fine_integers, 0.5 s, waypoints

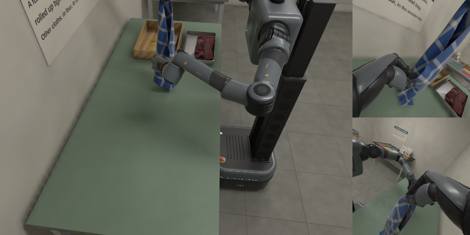R 523 21 491, -29 12 -95, -21 96 18, 0, tips 17 39 125, 24 53 125, 6 49 125, -14 43 56. L 510 128 245, -26 -82 -50, -95 32 -3, 0, tips 16 -37 124, 24 -51 125, 6 -47 124, -14 -42 57. Base. Camera 391 1151 963, 5 -68 -73, -100 -8 1
52288,2105,49095,3381,-28314,-2185,0,1675,3922,12470,2398,5291,12529,560,4909,12513,-1353,4259,5646,51023,12753,24496,12643,-17919,7629,0,1551,-3702,12434,2377,-5051,12496,560,-4715,12425,-1351,-4239,5667,0,0,0

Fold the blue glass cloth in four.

52972,1594,48651,-1094,-28438,-2849,0,1943,6337,11517,2288,4081,12032,560,3864,11923,-1341,4246,5653,52089,16612,27113,13818,-18608,7690,9,1894,-5934,11588,2291,-3811,12034,560,-3874,11929,-1331,-4164,5689,4,0,2
